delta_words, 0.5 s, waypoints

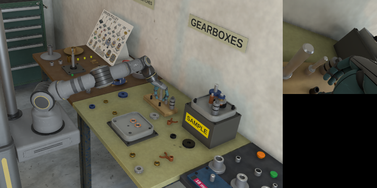R 156 873 1444, 0 100 0, 95 0 -30, 23, tips 13 21 105, 20 57 105, 5 57 105. Base. Camera 947, 3 51 86, 100 -6 0

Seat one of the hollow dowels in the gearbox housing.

R right 2 down 34 away 1 tipaway 0 open 1t500500500i500501500m500500500 B500500500
